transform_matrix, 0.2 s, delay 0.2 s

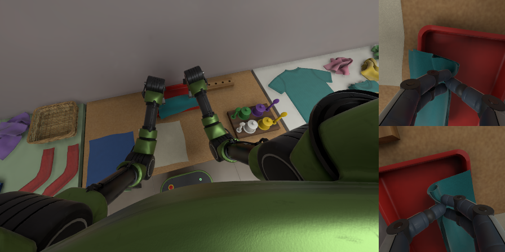R 611 -161 91, 0 0 -100, -99 13 0, 0, tips 0 -3 140, 12 7 145, -12 9 144. L 600 25 90, -1 0 -100, 100 2 -1, 0, tips 0 14 142, 12 5 144, -12 2 143. Base. Camera 93 -16 795, 40 -10 -91, -25 -97 0
right matrix: -0.129 -0.992 -0.002 0.611 -0.992 0.129 -0.001 -0.161 0.002 0.001 -1.000 0.091; gripper: 0.000; thumb: 0.000 -0.003 0.140; index: 0.012 0.007 0.145; middle: -0.012 0.009 0.144
left matrix: -0.022 1.000 -0.006 0.600 1.000 0.022 0.001 0.025 0.001 -0.006 -1.000 0.090; gripper: 0.000; thumb: 0.000 0.014 0.142; index: 0.012 0.005 0.144; middle: -0.012 0.002 0.143
base: 0.000 0.000 0.000

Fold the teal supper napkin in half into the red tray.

right matrix: -0.138 -0.990 0.003 0.650 -0.990 0.138 -0.002 -0.161 0.001 -0.004 -1.000 0.064; thumb: 0.000 0.014 0.130; index: 0.012 -0.014 0.134; middle: -0.012 -0.008 0.136
left matrix: -0.031 1.000 0.002 0.640 1.000 0.031 -0.001 0.026 -0.001 0.002 -1.000 0.063; thumb: 0.000 -0.008 0.131; index: 0.012 0.023 0.133; middle: -0.012 0.016 0.134
